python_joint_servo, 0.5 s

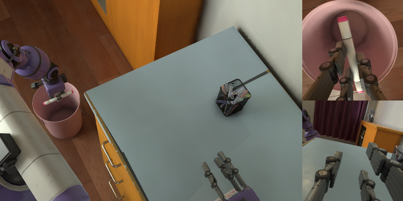R joints 87 81 -75 85 11 67 -119, 611 -145 879, 0 100 0, 100 0 0, 38. L joints 42 67 -67 50 111 -27 -23, 332 589 330, 0 0 -100, 0 -100 0, 14. Torso joints 281. Camera 238 -331 1949, 26 38 -89, 87 -49 5
right.servo_j([1.525, 1.419, -1.315, 1.479, 0.195, 1.175, -2.082])
right.gripper.move(0.038)
left.servo_j([0.726, 1.164, -1.173, 0.876, 1.938, -0.465, -0.404])
left.gripper.move(0.014)
torso.move(0.281)

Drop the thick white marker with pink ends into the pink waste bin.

left.servo_j([0.727, 1.164, -1.174, 0.878, 1.936, -0.464, -0.401])
left.gripper.move(0.044)
